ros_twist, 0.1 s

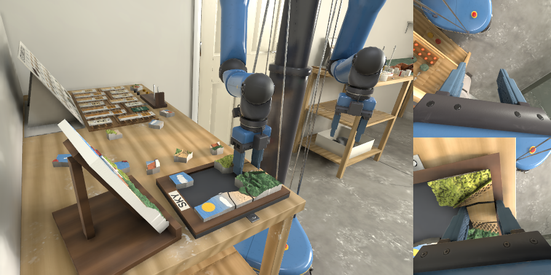R 456 -6 31, 0 0 -100, -83 56 0, 52. L 219 236 91, 0 0 -100, 0 100 0, 60. Base. Camera 1062 122 416, -83 -35 -44, -41 91 5

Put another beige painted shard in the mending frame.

right_twist: {linear: {x: -0.001, y: 0.000, z: 0.090}, angular: {x: 0.00, y: 0.00, z: 0.00}}
right_gripper: {position: 0.060}
left_twist: {linear: {x: 0.000, y: 0.000, z: 0.000}, angular: {x: 0.00, y: 0.00, z: 0.00}}
left_gripper: {position: 0.060}
cmd_vel: {linear: {x: 0.000, y: 0.000}, angular: {z: 0.00}}
